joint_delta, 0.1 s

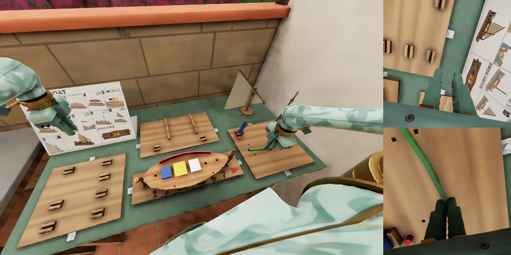R joints 89 99 -113 116 96 -72 -38, 284 -498 53, 1 0 -100, -98 22 -1, 5. L joints 92 31 -81 64 121 -115 -29, 601 253 200, 0 0 -100, 99 -16 0, 16. Torso joints 345. Base. Head -24 49. Camera 135 -32 567, 60 -27 -75, -41 -91 0

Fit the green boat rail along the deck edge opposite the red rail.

R531509529541541419550495 L501500500501501499501500 B500500500
